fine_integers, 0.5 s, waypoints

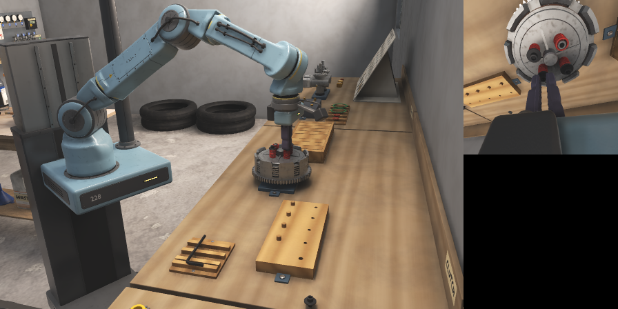R 624 282 112, 0 0 -100, -40 91 0, 8. Base. Camera 1305 -438 460, -73 59 -35, 64 77 -5
62365,28154,11249,-6498,30735,19,841,0,0,0

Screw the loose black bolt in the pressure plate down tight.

62391,27872,11249,-5054,31009,-36,2553,-3,-1,-1
